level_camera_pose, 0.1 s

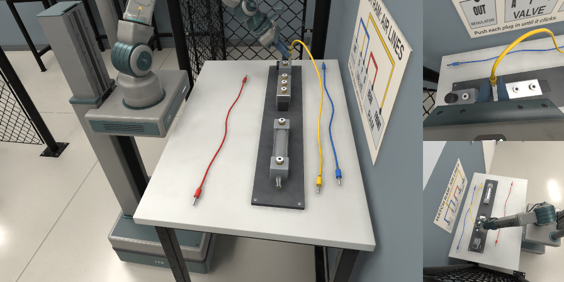R 227 530 1093, 65 75 -13, -26 6 -96, 13. Base. Camera 1542, -7 64 76, 99 11 0
R557633523565575487474506404013 B500500500

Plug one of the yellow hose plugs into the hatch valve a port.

R554636522569571486479501402000
